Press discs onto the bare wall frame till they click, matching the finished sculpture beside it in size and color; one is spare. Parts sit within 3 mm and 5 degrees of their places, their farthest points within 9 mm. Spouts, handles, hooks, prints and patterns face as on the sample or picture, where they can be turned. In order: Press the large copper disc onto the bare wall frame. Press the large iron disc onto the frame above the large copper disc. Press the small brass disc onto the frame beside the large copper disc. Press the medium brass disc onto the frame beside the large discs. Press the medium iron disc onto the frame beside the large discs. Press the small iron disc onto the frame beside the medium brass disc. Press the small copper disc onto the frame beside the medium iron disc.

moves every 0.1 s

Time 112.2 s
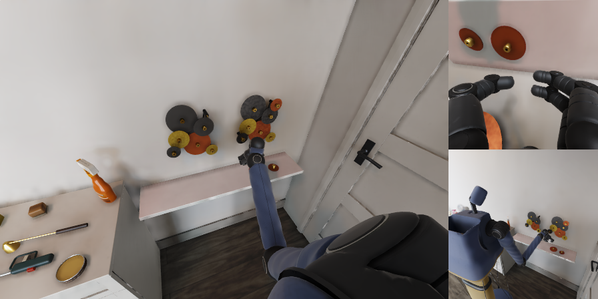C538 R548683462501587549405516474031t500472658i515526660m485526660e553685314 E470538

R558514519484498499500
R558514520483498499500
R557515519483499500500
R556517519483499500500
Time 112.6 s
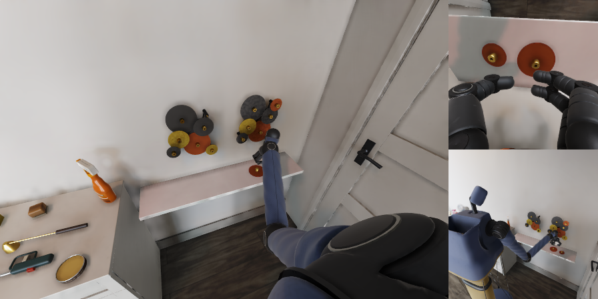C538 R573691470500597526406508468031t500472658i515526660m485526660e557675333 E470538

R551519518484499501500
R544519517486499501500
R531520514489500501500
R519519511492500500500
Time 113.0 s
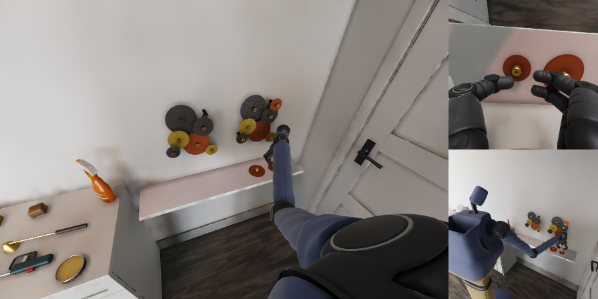C538 R591701477497600504406499466031t500472658i515526660m485526660e565662349 E470538

R508514506495500500500
R502508503
R499503500
hold
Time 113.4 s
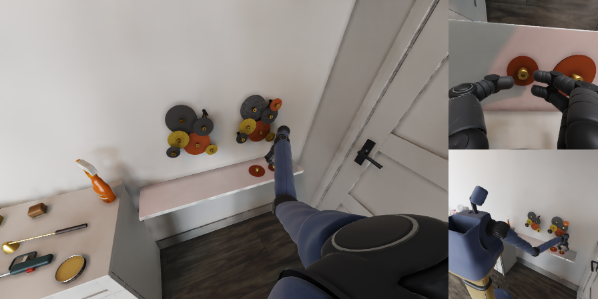C538 R594706479497600499406497466031t500472658i515526660m485526660e567659353 E470538

hold
hold
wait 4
R499497499
hold
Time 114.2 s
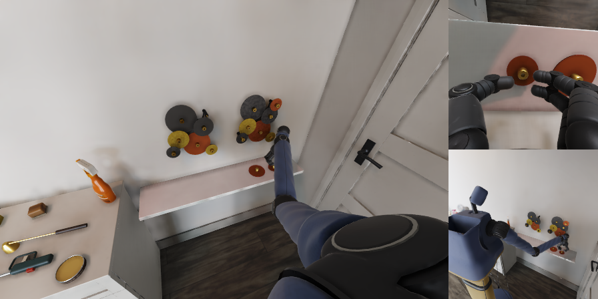C538 R594706480497600500406497466031t500472658i515526660m485526660e566659353 E470538

hold
R500499499
R500503499
R500507499499500500500
R500513499
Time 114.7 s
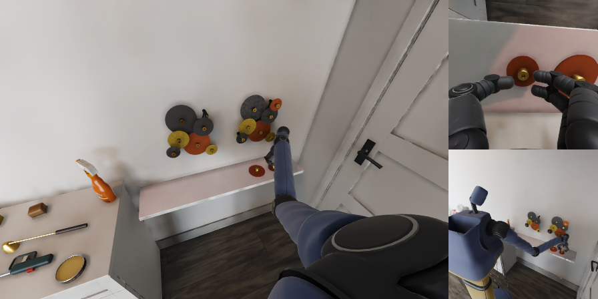C538 R594708480497600499406497466031t500472658i515526660m485526660e566659353 E470538

R500516499
R500517498
R500513498
R500508498
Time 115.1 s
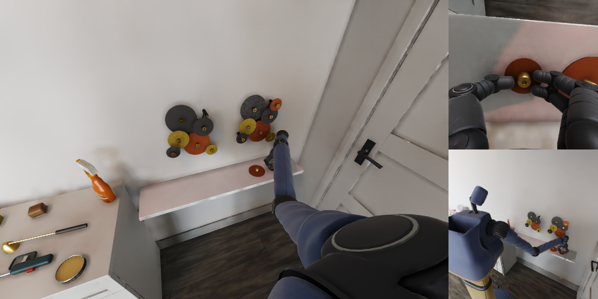C538 R594715480497600498406497466031t500472658i515526660m485526660e566659353 E470538

R499504498
hold
hold
Rt500500501
